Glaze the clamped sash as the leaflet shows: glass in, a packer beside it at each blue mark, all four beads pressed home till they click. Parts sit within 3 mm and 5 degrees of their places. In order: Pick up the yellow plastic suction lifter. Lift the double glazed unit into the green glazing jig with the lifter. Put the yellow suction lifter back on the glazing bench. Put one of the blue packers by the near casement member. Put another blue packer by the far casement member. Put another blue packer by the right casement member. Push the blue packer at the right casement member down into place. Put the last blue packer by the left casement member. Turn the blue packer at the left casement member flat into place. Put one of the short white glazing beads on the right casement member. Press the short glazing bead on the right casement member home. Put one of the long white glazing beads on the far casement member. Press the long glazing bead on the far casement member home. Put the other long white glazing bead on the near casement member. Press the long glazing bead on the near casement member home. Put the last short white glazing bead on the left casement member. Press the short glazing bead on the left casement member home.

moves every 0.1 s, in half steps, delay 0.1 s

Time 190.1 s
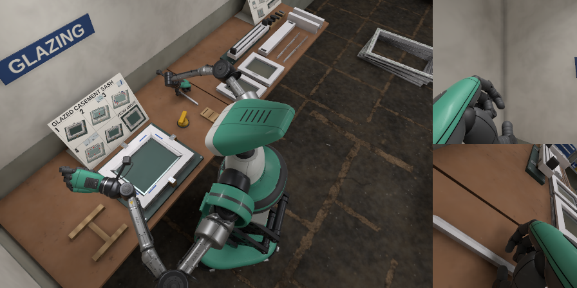C558 R462820537500600500563500577012t517528606i517566608m506543574r490540566l478539560e518733494 L383722355425540553561572532011t517471606i518435607m506456574r490460566l479461560e476737265

R500514500e491500494
R500510500e489498494
R500506500e493496495
R500506500e497498495
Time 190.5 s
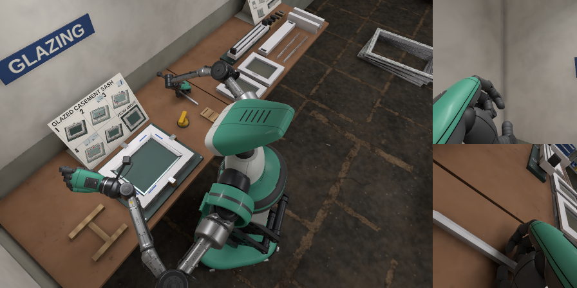C558 R462822537501600500564500577012t517528606i517566608m506543574r490540566l478539560e517733493 L383722355425540553561572532011t517471606i518435607m506456574r490460566l479461560e476737265

R500504500
hold
hold
hold
Rt500503500i500497500
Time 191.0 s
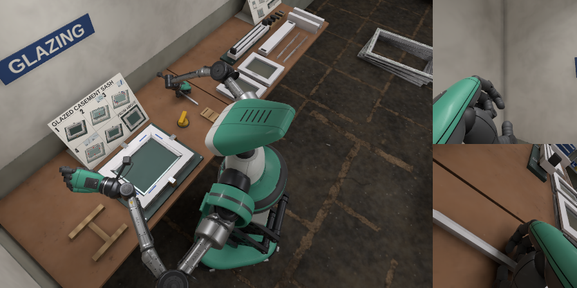C558 R462823537501600500564500577011t517528606i517566608m506543574r490540566l478539560e516733493 L383722355425540553561572532011t517471606i518435607m506456574r490460566l479461560e476737265

Rt500505500i500495500
hold
Ri500495500
Ri500496500
Ri500500501
